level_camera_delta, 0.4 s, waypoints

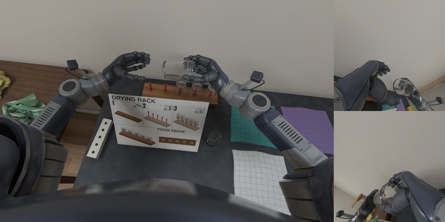R 68 390 344, -100 0 10, 10 0 100, 54, tips 15 12 124, 21 80 126, 3 83 125, -13 77 122, -28 82 109. L -78 396 356, 99 0 -10, -10 1 -99, 78, tips 15 0 125, 21 -93 126, 4 -93 125, -12 -94 122, -27 -92 108. Base. Head 6 64. Camera 801, 0 90 43, 100 0 0

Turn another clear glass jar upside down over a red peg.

R500500500500500500485t502521497i499488499m501493499r500498500l500500500 L519496498499500500501t500500500i500500500m500500500r500500500l499496498 B500500500 E500500
